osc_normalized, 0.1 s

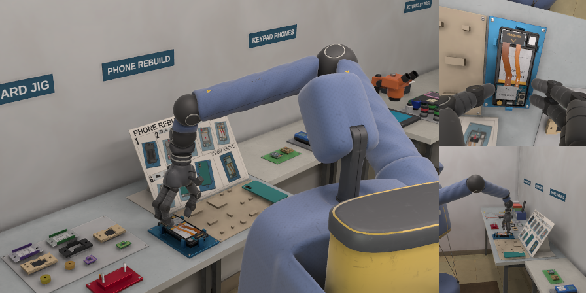R 728 119 56, -6 10 -99, -44 89 12, 62, tips 0 -43 169, 15 42 171, -15 42 171. Base. Camera -699 555 935, 85 -34 -40, -37 -93 1

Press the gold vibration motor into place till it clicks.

[0.063, 0.054, -0.006, -0.005, -0.010, -0.033, 0.19, 0.000, 0.000, 0.000, 0.000, 0.000, 0.000, 0.000, 0.000, 0.000, 0.000, 0.000, 0.000]
